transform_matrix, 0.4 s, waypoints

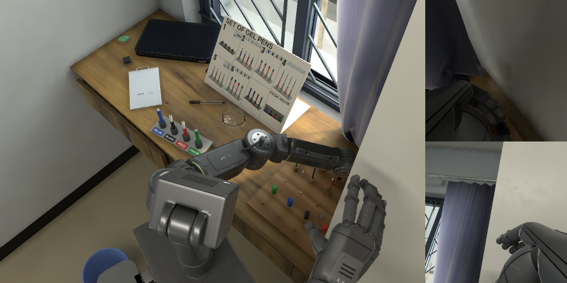R 237 -123 1640, 53 74 -42, 65 -3 76, 81, tips 13 -10 103, 18 89 104, 3 90 105, -11 90 102, -24 88 86. L 683 71 916, -8 -39 -92, -98 -12 14, 23, tips 12 -22 104, 20 -58 105, 5 -57 106, -8 -34 55, -18 -33 50. Base. Camera 5 -276 2165, 22 53 -82, 87 -49 -8
right matrix: -0.550 0.647 0.529 0.237 0.675 -0.028 0.737 -0.123 0.491 0.762 -0.421 1.640; gripper: 0.081; thumb: 0.013 -0.010 0.103; index: 0.018 0.089 0.104; middle: 0.003 0.090 0.105; ring: -0.011 0.090 0.102; little: -0.024 0.088 0.086
left matrix: 0.164 -0.983 -0.082 0.683 -0.914 -0.120 -0.386 0.071 0.370 0.138 -0.919 0.916; gripper: 0.023; thumb: 0.012 -0.022 0.104; index: 0.020 -0.058 0.105; middle: 0.005 -0.057 0.106; ring: -0.008 -0.034 0.055; little: -0.018 -0.033 0.050
base: 0.000 0.000 0.000

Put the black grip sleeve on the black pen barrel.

right matrix: -0.550 0.646 0.529 0.237 0.675 -0.027 0.737 -0.122 0.491 0.762 -0.422 1.640
left matrix: 0.163 -0.983 -0.080 0.682 -0.915 -0.120 -0.386 0.071 0.369 0.136 -0.919 0.913; gripper: 0.019; thumb: 0.012 -0.025 0.104; index: 0.020 -0.055 0.105; middle: 0.005 -0.053 0.106; ring: -0.009 -0.033 0.056
